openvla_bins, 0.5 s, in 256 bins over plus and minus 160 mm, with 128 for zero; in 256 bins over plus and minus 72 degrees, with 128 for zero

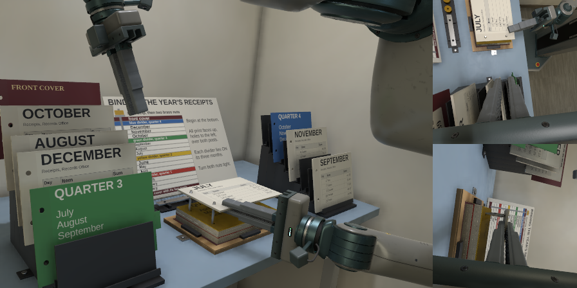R 27 135 798, -83 -19 53, 9 -97 -21, 4. L -152 -70 710, 27 95 15, 68 -8 -73, 14. Base. Camera 383, 10 -97 -21

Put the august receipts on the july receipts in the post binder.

128 128 128 128 128 128 0 76 123 113 129 128 133 27 128 128 128
